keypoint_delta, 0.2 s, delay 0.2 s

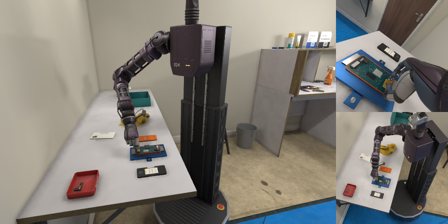R -148 460 772, 15 99 3, 19 0 -98, 11, tips 15 22 92, 15 54 92, 6 38 53, -8 36 47, -19 35 43. Base. Camera 1257, 0 34 94, 100 1 0

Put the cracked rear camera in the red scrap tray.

R495492494502501488497501510t502514493i503486493m500500500r500500501l500500500 B500500500
